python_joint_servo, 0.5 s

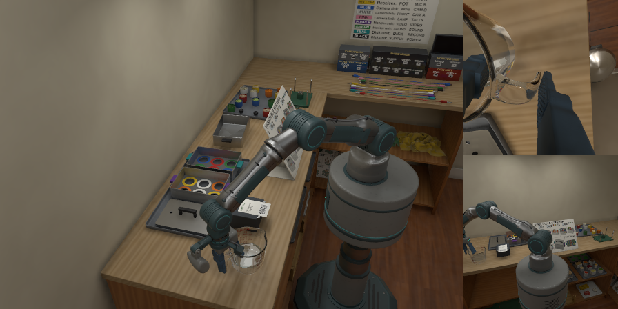R joints -52 60 62 -1 61 83, 461 555 72, -3 -5 -100, 50 86 -5, 66. Torso joints 252. Base. Camera 154 1330 1116, 26 -77 -58, -95 -30 -3
arm.servo_j([-0.914, 1.048, 1.075, -0.010, 1.067, 1.447])
arm.gripper.move(0.066)
torso.move(0.252)
base.move(0.000, 0.000, 0.000)

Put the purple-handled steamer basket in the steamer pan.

arm.servo_j([-0.916, 1.002, 1.080, -0.009, 1.101, 1.447])
